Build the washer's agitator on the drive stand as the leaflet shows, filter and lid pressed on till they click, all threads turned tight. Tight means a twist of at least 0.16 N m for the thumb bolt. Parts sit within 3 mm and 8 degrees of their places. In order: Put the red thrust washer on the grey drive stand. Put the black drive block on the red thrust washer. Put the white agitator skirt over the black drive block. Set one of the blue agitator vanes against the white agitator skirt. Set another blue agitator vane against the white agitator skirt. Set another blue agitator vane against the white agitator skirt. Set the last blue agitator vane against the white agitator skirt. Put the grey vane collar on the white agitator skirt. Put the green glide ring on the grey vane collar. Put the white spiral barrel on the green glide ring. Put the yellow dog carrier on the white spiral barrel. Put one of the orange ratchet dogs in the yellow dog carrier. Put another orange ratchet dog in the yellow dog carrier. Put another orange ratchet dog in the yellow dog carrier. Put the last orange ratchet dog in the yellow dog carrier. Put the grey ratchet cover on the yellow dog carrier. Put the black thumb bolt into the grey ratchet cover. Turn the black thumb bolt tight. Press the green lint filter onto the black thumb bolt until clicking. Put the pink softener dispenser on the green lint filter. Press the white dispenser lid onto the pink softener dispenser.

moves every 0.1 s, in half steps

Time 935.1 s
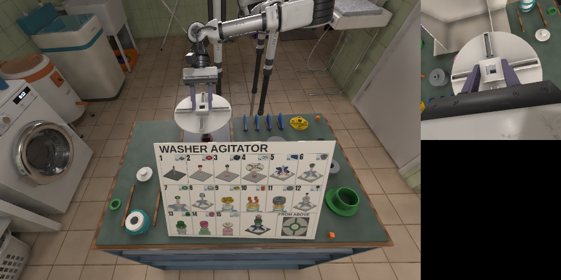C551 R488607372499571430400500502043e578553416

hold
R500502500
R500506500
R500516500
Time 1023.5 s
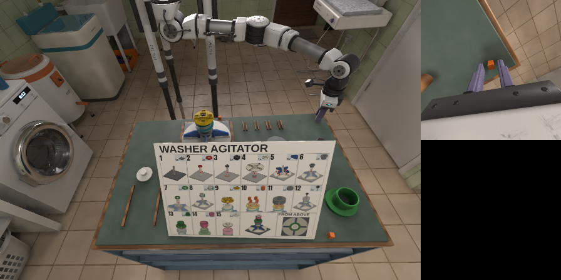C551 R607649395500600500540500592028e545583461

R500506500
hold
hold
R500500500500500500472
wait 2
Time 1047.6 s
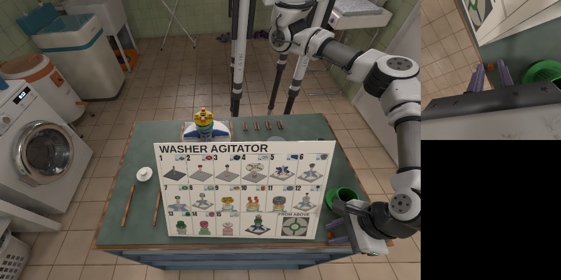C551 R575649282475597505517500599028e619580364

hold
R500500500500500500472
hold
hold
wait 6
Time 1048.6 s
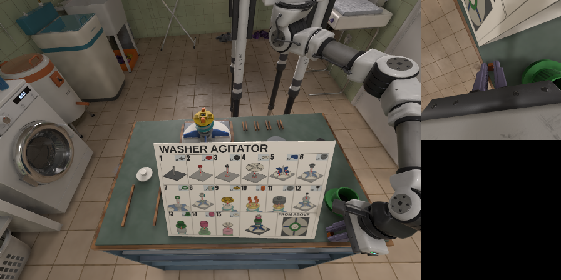C551 R575650282475597505517500599013e619580364

hold
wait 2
R500490500
R500480502
R505460511
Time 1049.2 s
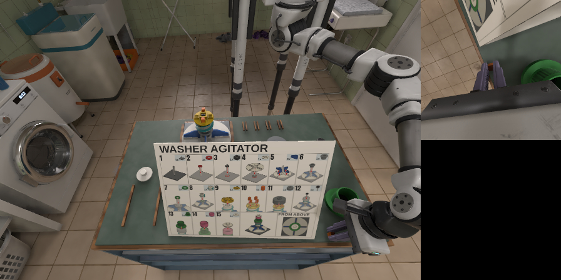C551 R575648282475597505517500599011e619579365

R510440522
R515420537500498500500
R519412551e547442542
R519408561502496501500e549438550
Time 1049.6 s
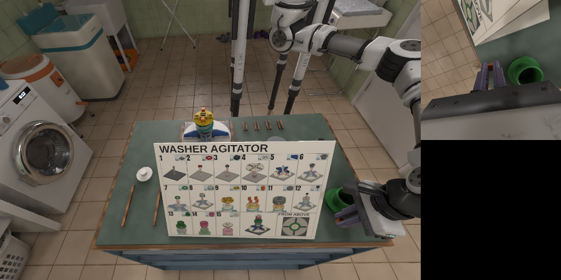C551 R577636288475597504516500599011e626570371

R518406566
R511408569502496501500
R505410573
R496414577500498500500
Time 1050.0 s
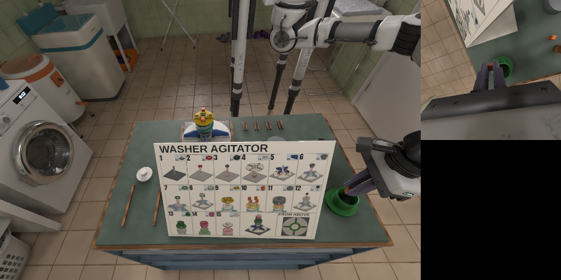C551 R580615303475597504513500599011e635558382

R490416579500498500500
R481422583502496500500
R471428585502496501500e523468550
R462434588e520486540
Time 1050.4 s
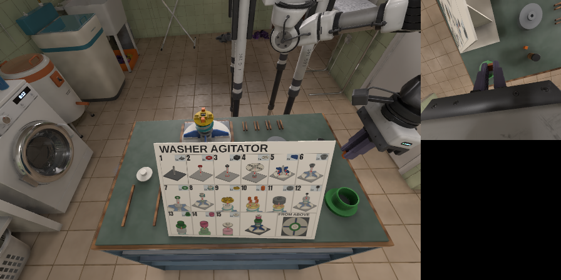C551 R577599320475597503511500599011e641549394

R453440588502498501500e516490533
R445450586502496501500e513502519
R434458584e507498511
R427468582e499492504
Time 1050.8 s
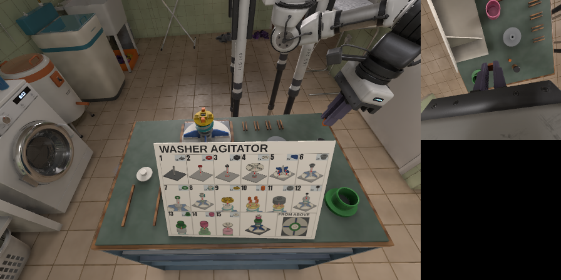C551 R566588337474597502508500600011e644548399

R421478579502498500500e493502487
R411488575502496500500e486502475
R408496570e477494466
R402502563500498502500e470500452
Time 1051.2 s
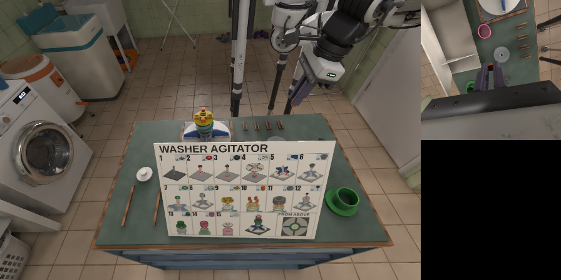C551 R552585351475597502506499600011e640546395

R399510560500498502500e460500444
R399520551500498502500e448506432
R398524547500498502500e439506428
R397530542500498502500e427502427
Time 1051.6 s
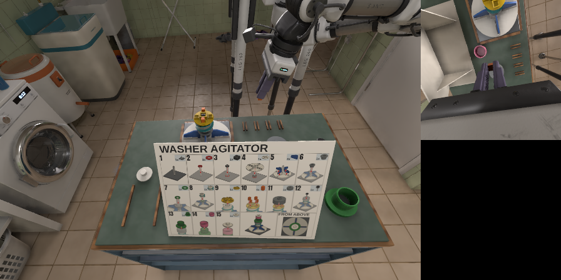C551 R529588363475597502505499600011e630547382

R396534538e417510423
R397538531500498500500e410508427
R396542528
R397546523500498502500e401508442
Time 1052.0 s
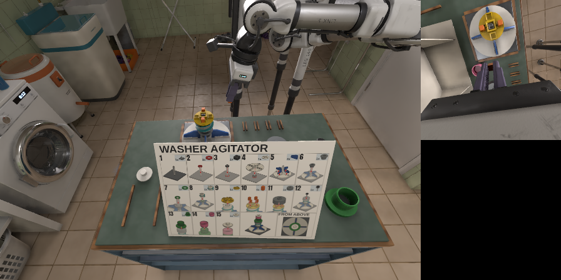C551 R508596370475597502503499600011e612547367

R398548519499498502500e397526443
R402550514e397528451
R410548510500498500500
R430536507
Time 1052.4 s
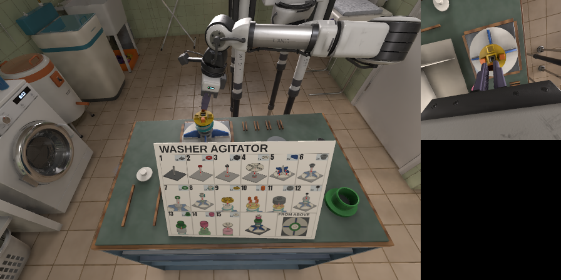C551 R488606374475597501502499600011e592551357

R454524505
R480510501499498502500
R493502498
hold
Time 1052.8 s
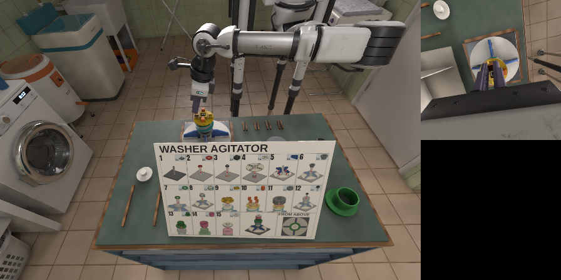C551 R482609374474597501501500600011e585551356

hold
R500504500
R500508500
R500514500
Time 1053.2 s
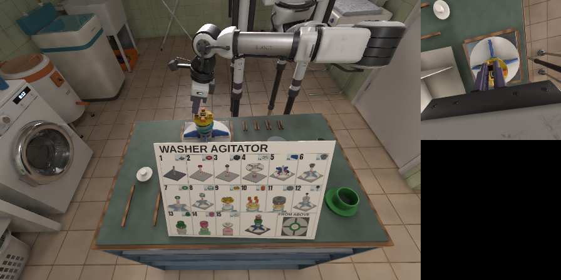C551 R482609374474597501501500600011e585552356

R500518498500500498500
R500522498
R500520500
R500516502
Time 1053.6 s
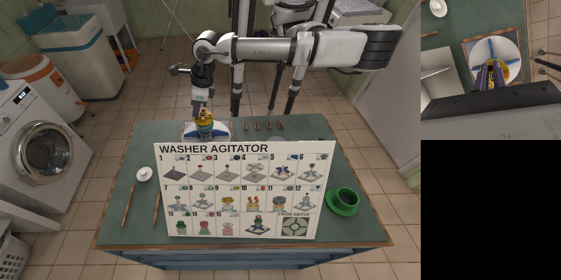C551 R482614374475597501501500600011e585553355

R500510500
R500506500
hold
hold
